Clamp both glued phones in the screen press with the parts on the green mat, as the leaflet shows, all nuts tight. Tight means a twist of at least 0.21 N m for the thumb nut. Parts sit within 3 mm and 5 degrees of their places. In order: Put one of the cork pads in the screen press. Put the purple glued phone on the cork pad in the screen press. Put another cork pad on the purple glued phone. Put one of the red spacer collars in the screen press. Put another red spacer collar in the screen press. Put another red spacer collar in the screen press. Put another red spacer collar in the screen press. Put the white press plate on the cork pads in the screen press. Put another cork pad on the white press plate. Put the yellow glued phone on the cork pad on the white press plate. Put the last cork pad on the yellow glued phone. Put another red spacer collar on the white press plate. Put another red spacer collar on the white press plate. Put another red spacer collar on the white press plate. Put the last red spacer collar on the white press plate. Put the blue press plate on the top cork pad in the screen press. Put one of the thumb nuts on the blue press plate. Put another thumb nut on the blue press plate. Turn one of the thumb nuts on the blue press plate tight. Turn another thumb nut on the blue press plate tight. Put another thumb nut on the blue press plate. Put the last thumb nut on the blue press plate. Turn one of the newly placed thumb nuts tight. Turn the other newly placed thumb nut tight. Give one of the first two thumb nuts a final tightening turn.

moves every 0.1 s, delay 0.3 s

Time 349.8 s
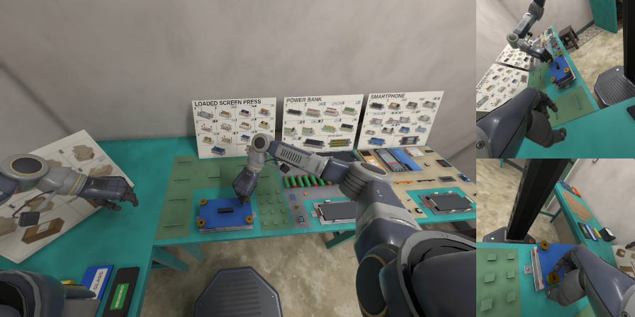C549 R513646324500600500443500418021t515522624i515572626m507543569r490541560l478540554e588590306 L411624305500600500403500474021t515479625i515428625m506457574r490460566l479461560e376555228

Rr500500502
Rr500500502l501500501
Rr500499501 Le499511499
Le500523497
Le501528497
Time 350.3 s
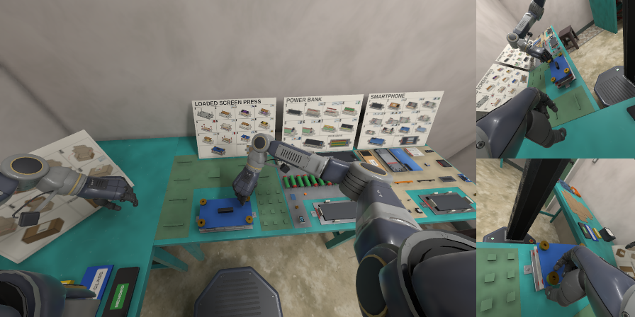C549 R513646324500600500443500418021t515522624i515573626m507543574r490541565l479539558e588590306 L411624305500600500403500474021t515479625i515428625m506457574r490460566l479461560e376555228

Le502529498
R501499500 L504500499500499500500e502521499
L511502498500498500500e501510498
L522504497500496501500
